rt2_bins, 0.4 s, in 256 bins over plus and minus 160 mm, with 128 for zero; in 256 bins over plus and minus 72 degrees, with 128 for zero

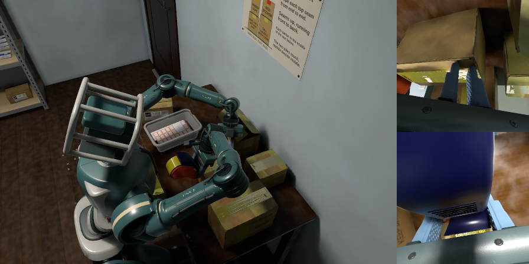R 325 -11 889, -39 1 -92, 2 100 0, 58. L 496 20 883, -29 -47 -84, 86 -51 -1, 13. Base. Camera 43 -683 1895, 28 63 -73, 91 -42 -2

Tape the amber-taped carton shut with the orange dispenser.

0 129 127 126 128 137 128 144 128 128 128 128 128 128 224 128 128 128
